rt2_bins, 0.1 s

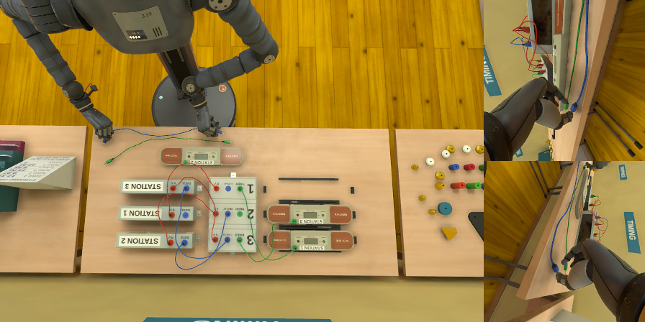R 280 -339 27, 64 -31 -70, 44 90 0, 10, tips 15 29 124, 15 64 125, 6 44 74, -10 40 66, -21 39 59. L 326 143 28, 32 63 -71, -89 46 0, 9, tips 16 -30 124, 15 -64 125, 6 -43 74, -10 -40 66, -22 -39 60. Base. Camera 663 196 1261, -15 3 -99, 16 99 0

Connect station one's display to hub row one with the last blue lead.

0 128 127 125 128 128 128 230 128 128 128 128 128 128 128 128 128 128 128 128 128 128 128 128 128 125 128 128 128 230 128 128 128 128 128 128 128 128 128 128 128 128 128 128 128 128 128 128
